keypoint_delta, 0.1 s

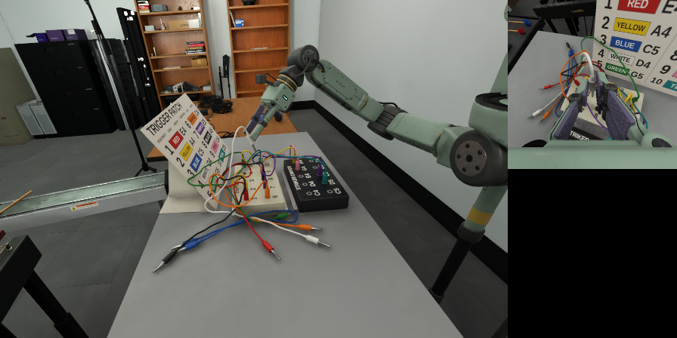R -15 240 639, -60 70 -38, -39 15 91, 13. Base. Camera 447, -3 49 87, 100 6 0

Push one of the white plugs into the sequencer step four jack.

R492522536488481491493475466 B500500500
